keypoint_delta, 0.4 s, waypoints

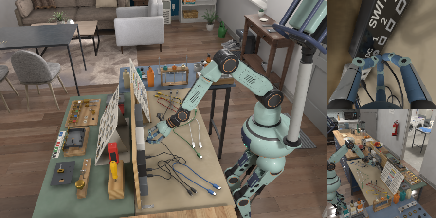R -95 1026 1186, -74 67 -4, 67 74 4, 5, tips 0 -6 144, 11 4 146, -13 4 146. Base. Camera 1965, -1 57 82, 100 2 0

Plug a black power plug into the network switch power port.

R495500499503504500496497500t500503498i488495493m514496493 B500500500
